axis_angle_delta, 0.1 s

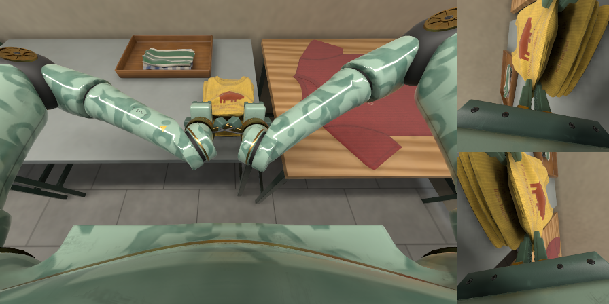R 490 -65 901, 88 -2 -48, 48 0 88, 7. L 492 65 898, 86 -1 -50, -50 0 -86, 7. Base. Head 0 63. Camera 165 0 1269, 45 0 -89, 0 -100 0

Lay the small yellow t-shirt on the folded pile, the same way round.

right position: -0.4 0.0 -1.0; rotation: 0.03 -1.00 -0.02 2.4; gripper: 0.4
left position: -0.4 0.0 -0.9; rotation: 0.00 -1.00 0.00 2.1; gripper: 0.4
base: 0.0 0.0 0.0
